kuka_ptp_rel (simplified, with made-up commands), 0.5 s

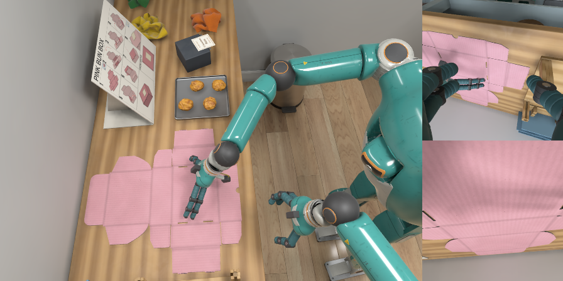R joints 99 31 -81 63 60 -65 -19, 708 -61 37, 54 -6 -84, 15 99 3, 126, tips 0 -102 126, 12 103 129, -12 103 129. L joints 96 78 -58 123 89 -72 -25, 482 152 201, 39 -29 -87, 15 96 -26, 80, tips 0 50 146, 12 -48 146, -12 -48 146. Torso joints 447. Base. Camera 653 468 1115, -3 -54 -84, -99 15 -5

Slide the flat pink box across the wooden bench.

L: PTP_REL {A1 0.33, A2 -0.22, A3 -1.20, A4 1.13, A5 7.90, A6 -8.06, A7 -0.18}
